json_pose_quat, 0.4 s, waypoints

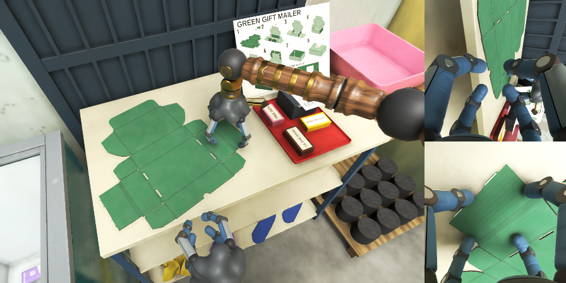R 837 -203 839, 0 1 -100, -14 99 1, 98, tips 0 -57 177, 70 0 178, 0 60 177, -69 0 179. L 570 64 890, 90 -13 -41, 39 66 64, 44, tips 0 32 179, 32 0 179, 0 -32 179, -32 0 179. Base. Camera 362 152 1530, 53 -32 -78, -53 -85 0
{"right": {"position": [0.837, -0.203, 0.839], "rotation": [0.001, -0.070, 0.998, 0.004], "gripper": 0.098, "thumb": [0.000, -0.057, 0.177], "index": [0.070, 0.000, 0.178], "middle": [0.000, 0.060, 0.177], "ring": [-0.069, 0.000, 0.179]}, "left": {"position": [0.570, 0.064, 0.890], "rotation": [0.515, 0.377, 0.751, 0.170], "gripper": 0.044, "thumb": [0.000, 0.032, 0.179], "index": [0.032, 0.000, 0.179], "middle": [0.000, -0.032, 0.179], "ring": [-0.032, 0.000, 0.179]}, "base": [0.000, 0.000, 0.000]}

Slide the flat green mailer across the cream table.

{"right": {"position": [0.784, -0.205, 0.839], "rotation": [0.001, -0.024, 1.000, 0.000], "gripper": 0.096, "thumb": [0.000, -0.058, 0.178], "index": [0.057, 0.000, 0.177], "middle": [0.000, 0.059, 0.178], "ring": [-0.055, 0.000, 0.177]}, "left": {"position": [0.569, 0.063, 0.890], "index": [0.032, 0.000, 0.178], "middle": [0.000, -0.032, 0.178], "ring": [-0.032, 0.000, 0.178]}}
